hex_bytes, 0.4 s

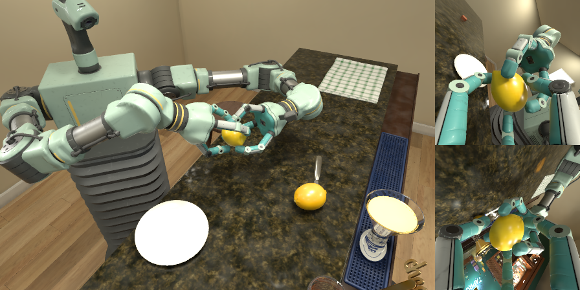R 22 429 538, 74 57 36, 45 -82 36, 66, tips 0 -42 146, 35 20 146, -35 20 146. L 21 437 536, -86 6 -51, -10 -99 6, 53, tips 0 36 146, 30 -17 146, -29 -16 146. Camera 1741, -2 65 76, 100 4 0

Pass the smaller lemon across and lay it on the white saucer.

80080580E8008008008DF8007F78148368198167D88178167FF802807800800800BB4800800800800800800800800800
